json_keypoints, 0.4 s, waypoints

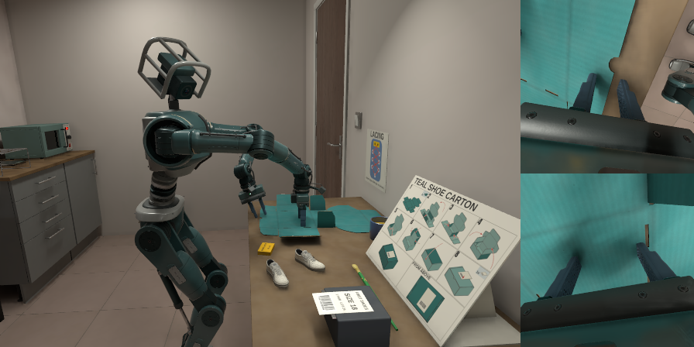R 528 -58 15, 0 0 -100, -7 -100 0, 84. L 356 27 20, 34 -2 -94, -94 6 -34, 32. Base. Camera 297 -1334 507, 5 97 -22, 100 -5 -3
{"right": {"points": [527.6, -57.4, 134.8, 531.4, -5.9, 14.7, 524.0, -109.2, 14.8]}, "left": {"points": [315.6, 29.6, 133.1, 331.8, 28.8, 11.3, 381.0, 25.5, 29.2]}, "base": [0.0, 0.0, 0.000]}

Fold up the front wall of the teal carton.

{"right": {"points": [528.2, -57.0, 118.9, 531.3, -5.6, -1.4, 523.9, -109.7, -0.8]}, "left": {"points": [325.9, 29.1, 131.2, 341.1, 27.9, 9.2, 391.5, 24.6, 27.3]}, "base": [0.1, 0.1, 0.000]}
